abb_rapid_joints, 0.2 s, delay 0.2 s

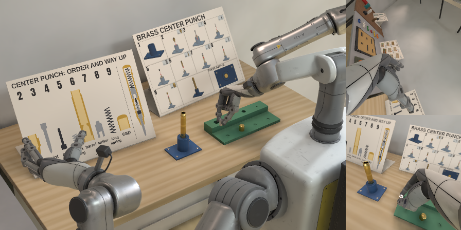R joints 106 73 -109 122 -122 35 -78, 560 -147 83, 2 41 -91, 100 -2 1, 0, tips 16 37 134, 17 59 135, 7 47 71, -11 44 63. L joints -16 54 73 137 -115 66 -64, 398 492 362, 91 -40 7, -41 -91 12, 104, tips 9 10 133, 25 -112 135, 6 -113 135, -11 -113 131. Torso joints 641. Base. Camera -580 886 1072, 68 -50 -54, -60 -80 -1
T_ROB_R: MoveAbsJ [106.0,72.7,-109.4,121.7,-121.8,34.7,-78.2], vmax, fine, tool0;
T_ROB_R: g_MoveTo 0.3;
T_ROB_R: Set_thumb [16.3,36.9,133.9];
T_ROB_R: Set_index [17.5,59.5,135.3];
T_ROB_R: Set_middle [6.9,47.3,71.3];
T_ROB_R: Set_ring [-10.7,44.5,63.2];
T_ROB_L: MoveAbsJ [-16.1,53.6,72.6,137.4,-115.3,66.4,-63.7], vmax, fine, tool0;
T_ROB_L: g_MoveTo 103.7;
T_ROB_L: Set_thumb [8.8,9.9,133.1];
T_ROB_L: Set_index [24.9,-112.5,134.8];
T_ROB_L: Set_middle [6.5,-112.5,135.3];
T_ROB_L: Set_ring [-11.4,-113.3,131.3];
Set_torso [641.1];
Set_base [0.0,0.0,0.0];

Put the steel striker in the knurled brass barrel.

T_ROB_R: MoveAbsJ [117.3,61.7,-110.3,112.8,-100.8,38.0,-97.8], vmax, fine, tool0;
T_ROB_R: g_MoveTo 0.0;
T_ROB_R: Set_thumb [17.1,44.6,131.4];
T_ROB_R: Set_index [18.4,51.7,132.7];
T_ROB_R: Set_middle [6.9,48.3,67.7];
T_ROB_R: Set_ring [-10.6,44.9,61.3];
T_ROB_L: MoveAbsJ [-16.2,53.4,72.5,137.4,-115.2,66.3,-64.0], vmax, fine, tool0;
Set_torso [642.5];
Set_base [0.0,0.1,0.0];
